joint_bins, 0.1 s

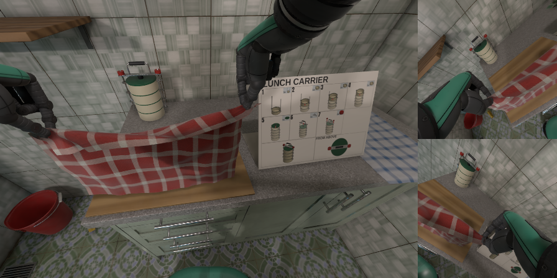R joints 116 47 -74 128 -92 93 -110, 366 -68 1219, -1 0 -100, 98 20 -1, 0, tips 15 40 123, 17 54 124, 7 45 63, -10 43 56, -22 42 51. L joints 48 131 -13 143 114 -59 42, 316 286 1192, -1 -1 -100, -100 -8 1, 0, tips 16 -40 123, 16 -54 124, 6 -45 63, -10 -43 56, -22 -42 51. Torso joints 303. Base. Head 0 40. Camera 114 0 1363, 72 0 -69, 0 -100 0

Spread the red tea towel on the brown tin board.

128 128 128 128 128 128 128 0 128 128 128 128 128 128 128 128 128 128 128 128 128 128 128 128 128 128 128 128 128 128 0 128 128 128 128 128 128 128 128 128 128 128 128 128 128 128 128 128 128 128 128 128
